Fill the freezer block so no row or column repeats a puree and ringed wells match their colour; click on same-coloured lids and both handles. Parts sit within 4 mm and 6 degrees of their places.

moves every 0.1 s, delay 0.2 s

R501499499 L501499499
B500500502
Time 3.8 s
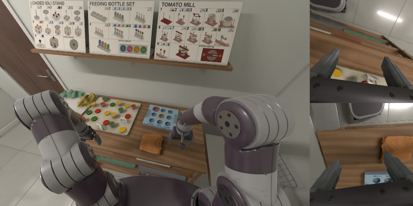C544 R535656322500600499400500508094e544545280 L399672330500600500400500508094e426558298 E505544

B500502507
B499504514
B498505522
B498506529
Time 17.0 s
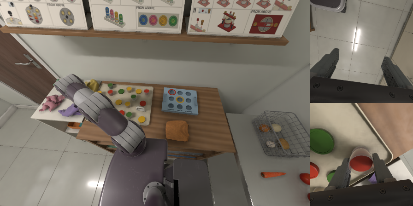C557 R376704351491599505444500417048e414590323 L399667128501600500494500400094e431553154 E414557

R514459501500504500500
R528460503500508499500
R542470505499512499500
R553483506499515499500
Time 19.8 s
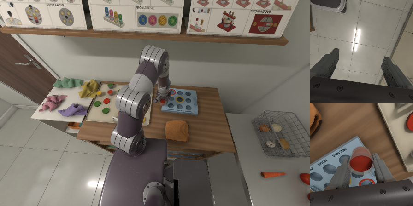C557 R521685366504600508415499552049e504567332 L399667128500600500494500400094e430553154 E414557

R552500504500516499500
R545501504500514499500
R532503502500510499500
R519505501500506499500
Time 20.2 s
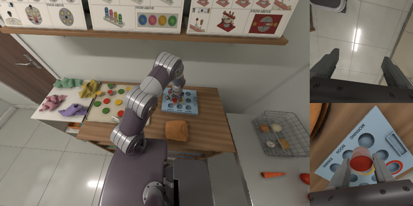C557 R542685368506600507427499569049e512572331 L398667128500600500494500400094e430553154 E414557

R509503500
hold
R500499500
hold
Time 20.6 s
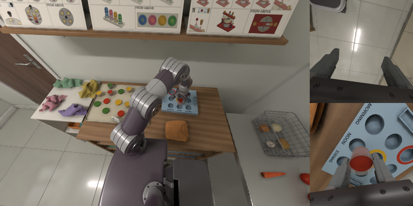C557 R551687369507600506435500576049e517577331 L398667128500600500494500400094e430553154 E414557

R500500499
R501508495
R502516491
R501521493
R500521497
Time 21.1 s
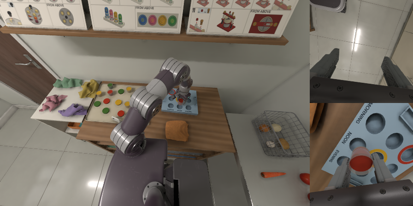C557 R552689368507600506435500576049e519579331 L398667128500600500494500400094e430553154 E414557

R500519499
R500516500
R499512499
R499507499
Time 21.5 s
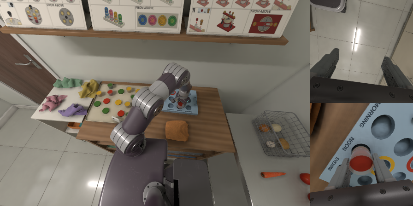C557 R552698366507600506435500576049e521585333 L398667128500600500494500400094e430553154 E414557

R499503500
hold
hold
hold
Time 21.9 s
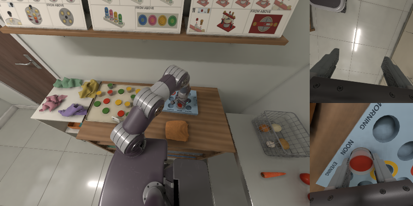C557 R552701367507600506435500576049e521587334 L398667128500600500494500400094e430553154 E414557

R499500499500500500510
R499500499500500500508
hold
R500499500
R499491500
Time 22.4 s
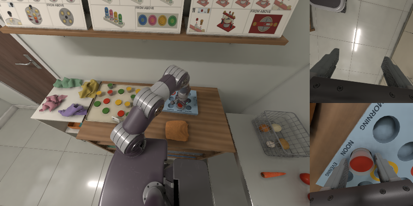C557 R552701366507600506435500576057e521587333 L398667128500600500494500400094e430553154 E414557

R498476500
R486470501499496500500
R465475502499489501500
R449485503499485501507
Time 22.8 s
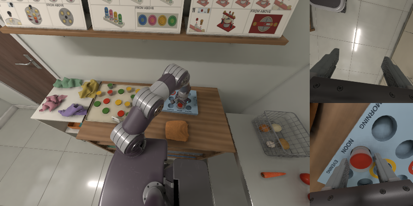C557 R552697366507600506435500576057e520583332 L398667128500600500494500400094e429553154 E414557

R442493503499483501500
R440498503498482501500e471486511 Le500501500
R440499503498482502500
R441500503499482502500
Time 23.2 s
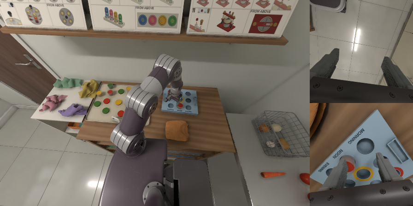C557 R531690368505600506419501559064e506572335 L399667128500600500494500400094e430553154 E414557

R441500502499482502500
R439500502498482501500
R439500503498482501500
R440500503498482501500
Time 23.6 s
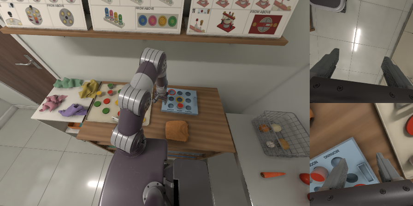C557 R506690369503600505407501536064e492570339 L398667128500600500494500400094e430554154 E414557

R440500502499482502500
R440500502499482502500
R441500502499482501500
R441499503498482501500
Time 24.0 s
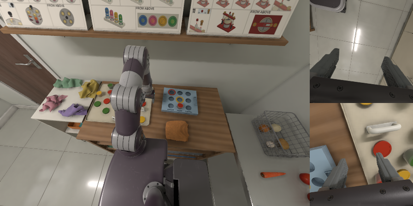C557 R482690370501600503401501511064e476569341 L399667128500600500494500400094e430554154 E414557

R441499503498482501500
R444500502499483501500
R450501501499485501500
R460502501499488501500
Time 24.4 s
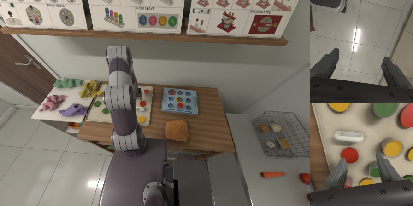C557 R457690372501600501401501485064e460570341 L399667128500600500494500400094e430554154 E414557

R473504501499492501500
R486504500500496501500
R495502500500498501500
hold
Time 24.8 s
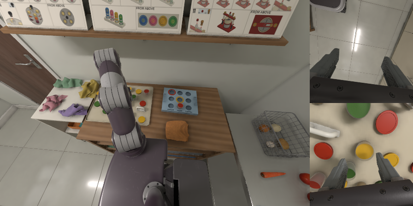C557 R443692372501600500405501470064e452573341 L399668128501600500494500400094e431554154 E414557

hold
R500499499
hold
hold
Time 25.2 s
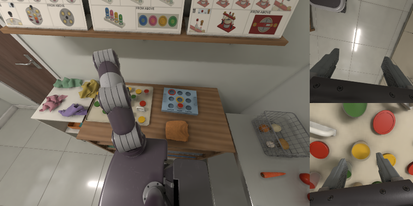C557 R442692373500600500405500469064e452573341 L399667128501600500494500400094e430554154 E414557

R500499499
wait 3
R502511497
R503522495
R502527496
R501524499
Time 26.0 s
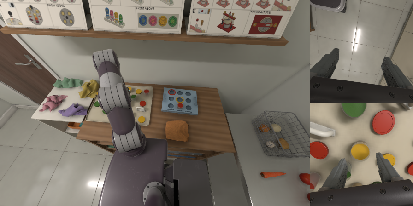C557 R442695372500600500405500469064e451577343 L399668128500600500494500400094e430554154 E414557

R501516499
R501507499
hold
hold
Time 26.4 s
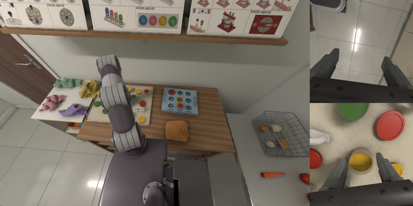C557 R442704371500600499405500469064e451583345 L399667128501600500494500400094e430554154 E414557

R501499499500500500478
hold
hold
R500498500
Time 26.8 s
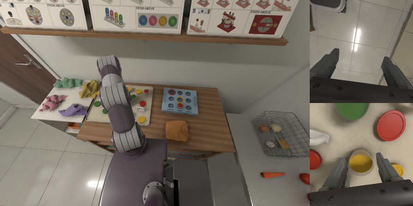C557 R442704371500600500405500469051e451583345 L399667128501600500494500400094e430554154 E414557

hold
hold
R501499499500500501504
hold
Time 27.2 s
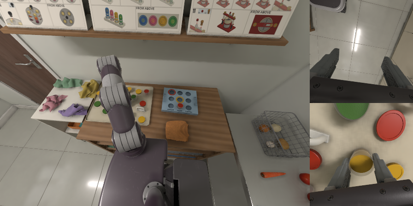C557 R442704371500600500405500469049e451583345 L399667128501600500494500400094e430554154 E414557

hold
hold
hold
R501484500
R503468499
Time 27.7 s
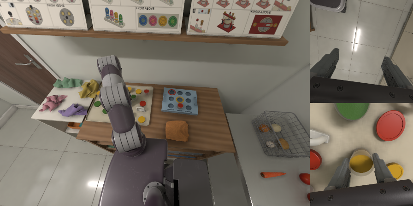C557 R442704371500600499405499469049e451583345 L399667128501600500494500400094e430554154 E414557

R514459499500504500500
R528460498500508499500
R543471498500512499500
R553483498500515500500
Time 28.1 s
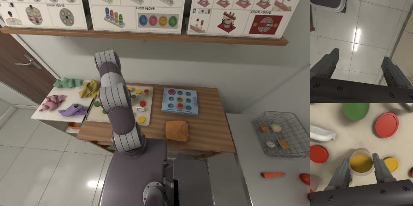C557 R445693371499600500404499471049e454574341 L399667128501600500494500400094e431554154 E414557

R558492498499516500500
R559497498499516499500
R558499498500517499500
R558499498500517499500
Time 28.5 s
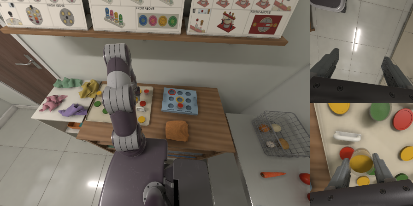C557 R467685370499600500400499493049e471566339 L399667128500600500494500400094e430554154 E414557

R559499497500517499500
R559499497500517499500
R559499497500517499500
R559500497500516499500
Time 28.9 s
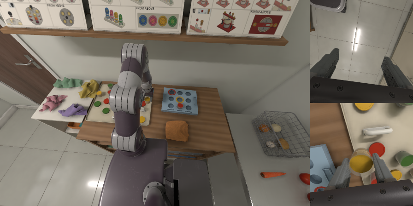C557 R491685370499600500402499518049e487566337 L399667128500600500494500400094e430554154 E414557

R559499498500516499500
R558499498500517499500
R552500498500515499500
R544501498500513499500
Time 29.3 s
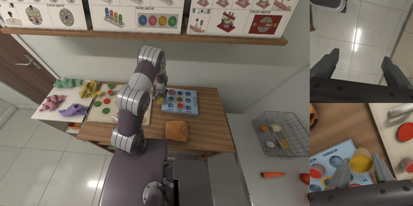C557 R516685369499600500409499541049e502569335 L399667128500600500494500400094e430554154 E414557

R532503498500509498500
R520505499500506499500
R510503500500503499500
hold
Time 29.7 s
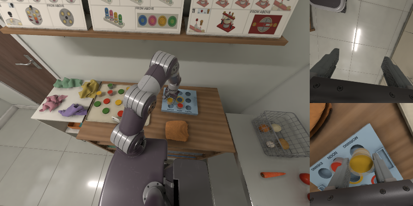C557 R531686368499600500416499554049e508572334 L398667128500600500494500400094e430554154 E414557

hold
hold
hold
R500509499
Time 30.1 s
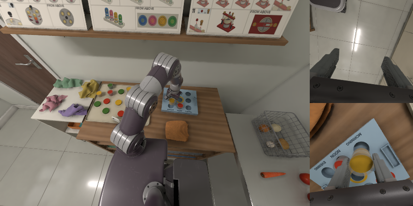C557 R533687368500600500418500557049e510573334 L398667128500600500494500400094e430554154 E414557

R500519500
R500523500
R500522500
R499519499
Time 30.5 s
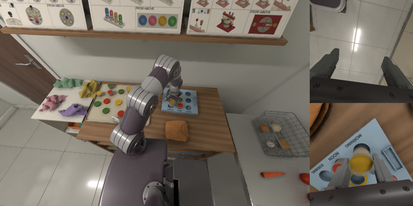C557 R533693368500600500418500557049e511579336 L398667128500600500494500400094e430554154 E414557

R499516499
R499511499
R499508499
hold
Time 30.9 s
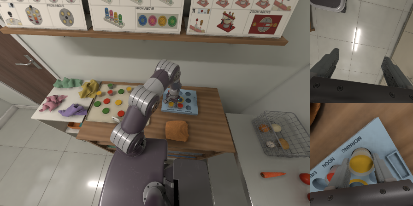C557 R533701368500600500418500557049e512584338 L398667128500600500494500400094e430554154 E414557

R500500500
hold
hold
R500500500500500500510
R500500500500500500508
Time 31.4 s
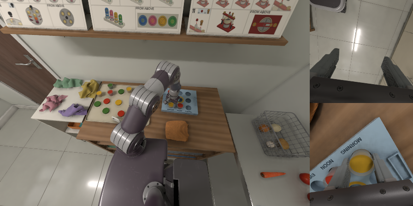C557 R533702368500600500418500557049e513585339 L399667128500600500494500400094e430554154 E414557

hold
hold
R499492499
R499479499
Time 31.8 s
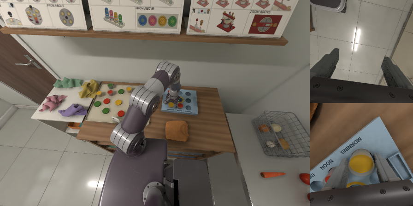C557 R533702368500600500418500557057e513585338 L398667128500600500494500400094e430554154 E414557

R489472497500497500500
R472473493500492500500
R457481489500487500507
R450491487500485500500
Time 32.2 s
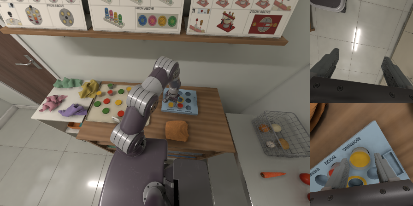C557 R530694367500600500416500554057e510579337 L398667128500600500494500400094e430554154 E414557

R448497487499484500500
R447499487499484501500
R447500486500484501500e471490505 Le500501500
R447500486500484501500
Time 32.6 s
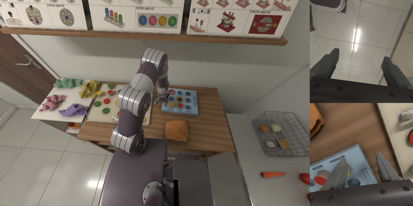C557 R507690362501600500405501532064e496569336 L399667128500600500494500400094e430554154 E414557

R447500486499484501500
R447500487499484501500
R447500486500483501500
R447500486500483501500
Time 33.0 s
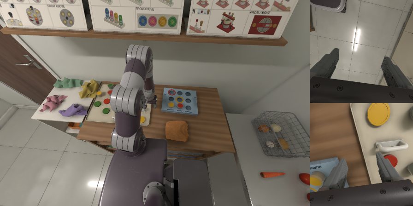C557 R488690357501600500401501512064e485567337 L399668128500600500494500400094e430554154 E414557

R447500486500484501500
R447500487500484501500
R450500487500485501500
R457501488499487501500
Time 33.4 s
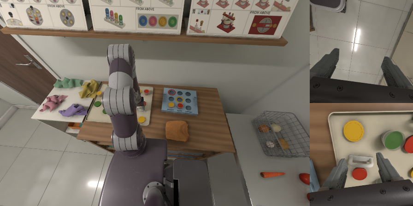C557 R466690351501600500401501488064e469565336 L399668128500600500494500400094e430554154 E414557

R467502490499490501500
R478504493500493501500
R488504496500496501500
R495502499
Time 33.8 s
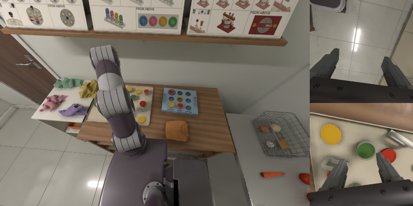C557 R451691347500600500404500471064e456565334 L399668128501600500494500400094e431554155 E414557

hold
hold
hold
hold
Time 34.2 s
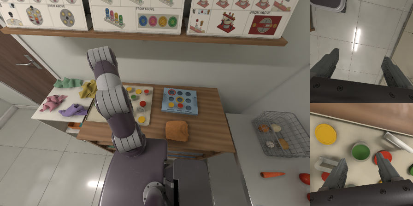C557 R448692347500600500405500469064e453567333 L399668128500600500494500400094e430554154 E414557

hold
hold
hold
R501511499
R502523497
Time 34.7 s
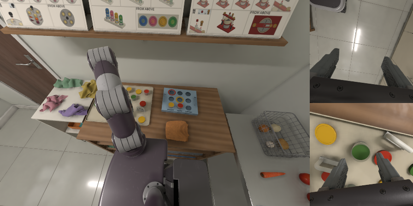C557 R448692347500600500405500469064e453567333 L399668128501600500494500400094e430554154 E414557

R502527498
R501524499
R500516499
R500507500501500500478
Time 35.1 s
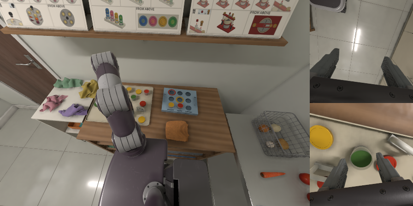C557 R449701346500600500405500469064e452573337 L399668128501600500494500400094e430554154 E414557

hold
R501498499500500500500
hold
hold
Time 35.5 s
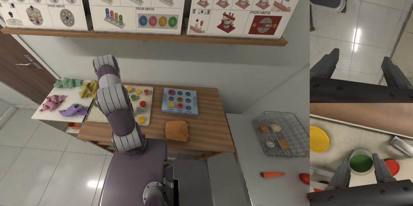C557 R449705346500600500405500469049e451578339 L399668128501600500494500400094e430554154 E414557

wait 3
R500485500e505488487 Le500499500
R502471501e509475480
R511461504500503500500
R522460509500506500500
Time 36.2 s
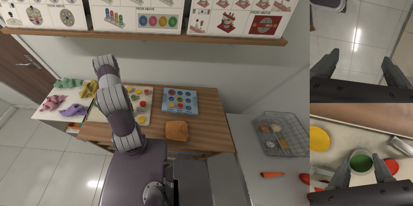C557 R448702346500600500405500469049e452575336 L399668128501600500494500400094e430554154 E414557

R535470515499510500500
R545483520499513499500
R550492523500515499500
R551496523500515499500
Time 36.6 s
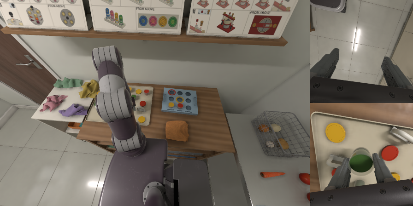C557 R459686351499600500402499480049e465562331 L399668128501600500494501400094e430554155 E414557

R551498522500515499500
R551499522500515499500
R551499522500515499500
R551499523500515499500
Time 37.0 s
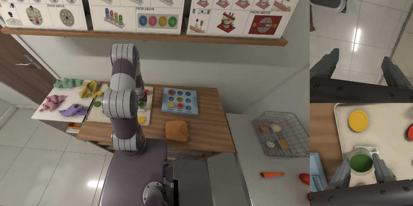C557 R477685359499600500400499498049e476563333 L399668128500600500494500400094e430554154 E414557

R551499523501515499500
R551500522501515499500
R551500522500515499500
R550499522500515499500
